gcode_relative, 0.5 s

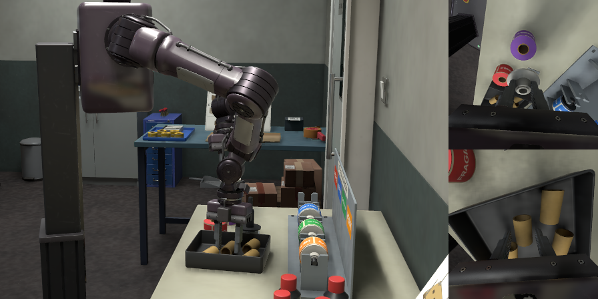R 315 -156 30, -5 -6 -100, 80 -60 0, 44. L 389 104 163, 0 -35 -94, 100 0 0, 27. Base. Camera -73 -1640 614, 24 95 -20, 97 -25 0

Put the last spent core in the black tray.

T1 G91 G1 X1.4 Y21.9 Z44.1 A8.5 B-5.1 C1.4 S83.7
T2 G91 G1 X0.0 Y0.0 Z0.0 A0.0 B0.0 C0.0 S1.1
